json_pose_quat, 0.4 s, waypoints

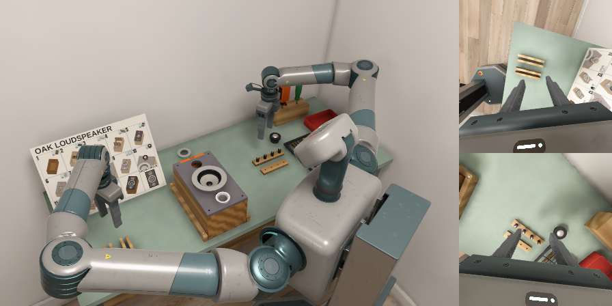R 524 -435 924, 0 1 -100, 17 -99 -1, 76. L 600 303 988, 0 0 -100, 100 5 0, 56. Base. Camera -169 681 1990, 46 -58 -68, -77 -64 2
{"right": {"position": [0.524, -0.435, 0.924], "rotation": [0.004, -0.996, -0.086, 0.002], "gripper": 0.076}, "left": {"position": [0.600, 0.303, 0.988], "rotation": [0.002, 0.689, 0.725, 0.001], "gripper": 0.056}, "base": [0.000, 0.000, 0.000]}

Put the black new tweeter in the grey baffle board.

{"right": {"position": [0.531, -0.534, 0.875], "rotation": [0.000, -0.996, -0.086, 0.001]}, "left": {"rotation": [0.001, 0.689, 0.725, 0.001]}}
